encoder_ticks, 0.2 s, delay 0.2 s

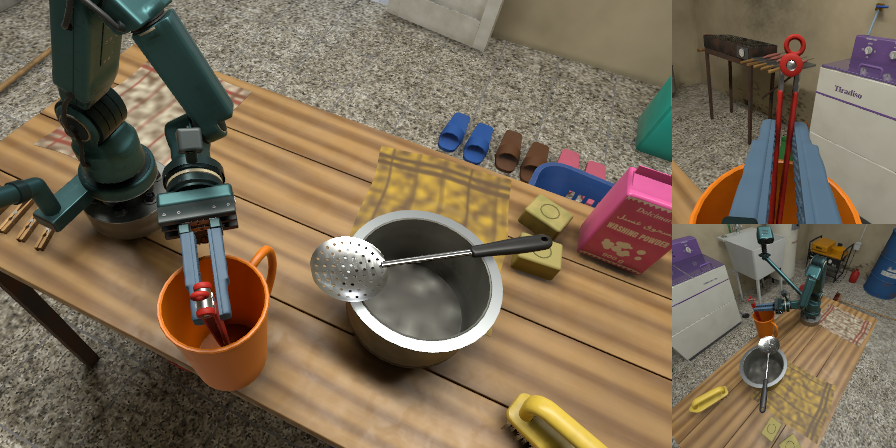R joints -6 17 135 61 -69 155, 318 -179 216, 64 -76 -10, -76 -64 0, 13. Camera 492 -322 639, -20 56 -80, 90 42 7
1983,2237,3585,2748,1262,3816,13

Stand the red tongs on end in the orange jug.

1983,2237,3588,2746,1262,3818,42
